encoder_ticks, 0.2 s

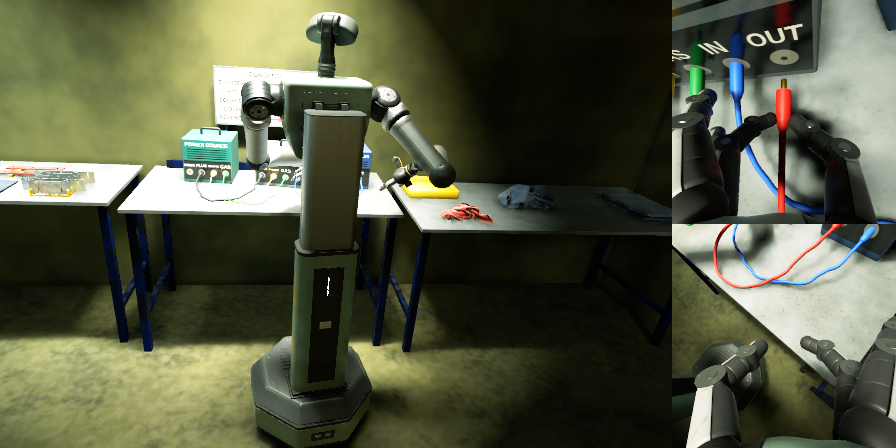R joints -48 27 48 123 -70 -1 119, 305 -387 1002, 58 44 -68, 61 -79 0, 35, tips 0 -27 145, 23 101 131, 0 26 147, -23 102 129. L joints 36 1 -64 72 0 -71 126, 626 -78 921, 58 2 -81, -38 -88 -29, 11, tips 0 14 144, 23 -77 146, 0 -15 147, -23 -76 146. Torso joints 906. Base. Camera -1509 384 1669, 87 -26 -41, -25 -96 7
1499,2357,2598,3453,1255,2040,3403,35,0,-27,145,23,101,131,0,26,147,-23,102,129,2454,2061,1320,2865,2044,1235,3480,11,0,14,144,23,-77,146,0,-15,147,-23,-76,146,906,0,0,2048

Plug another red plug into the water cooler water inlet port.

1500,2357,2598,3453,1255,2040,3403,35,0,-27,145,23,103,129,0,26,146,-23,102,129,2475,2064,1262,2840,2096,1278,3503,0,0,2,139,23,-77,146,0,5,138,-23,-76,146,906,0,0,2048
